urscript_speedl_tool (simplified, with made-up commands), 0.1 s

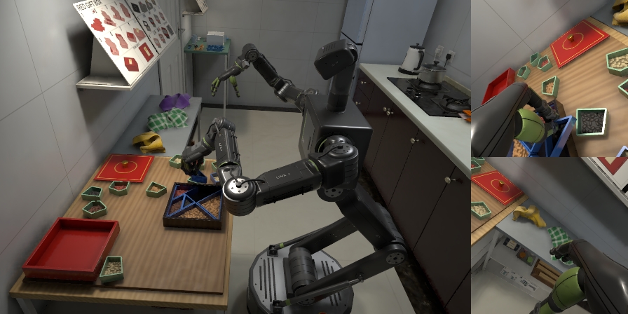R -22 557 1426, 0 100 0, -100 0 4, 96, tips 15 -12 123, 21 106 124, 4 106 125, -13 107 122, -28 104 102. L -131 691 970, -3 100 0, 100 3 9, 0, tips 14 -38 125, 23 -49 125, 6 -53 125, -10 -41 58, -21 -40 52. Base. Camera 798, 2 54 84, 100 -4 0

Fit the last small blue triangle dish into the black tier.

right: speedl(in_tool([0.000, 0.000, 0.000, 0.00, 0.00, 0.00]), a=5)
right: rq_move(0)
right: set_thumb([0.000, 0.000, 0.000])
right: set_index([0.000, 0.000, 0.000])
right: set_middle([0.000, 0.000, 0.000])
right: set_ring([0.000, 0.000, 0.000])
right: set_little([0.000, 0.000, 0.000])
left: speedl(in_tool([-0.148, 0.092, -0.001, -0.04, -0.01, -1.49]), a=5)
left: rq_move(255)
left: set_thumb([0.000, 0.000, 0.000])
left: set_index([0.000, 0.000, 0.000])
left: set_middle([0.000, 0.000, 0.000])
left: set_ring([0.000, 0.000, 0.000])
left: set_little([0.000, 0.000, 0.000])
set_base([0.000, 0.000, 0.00])
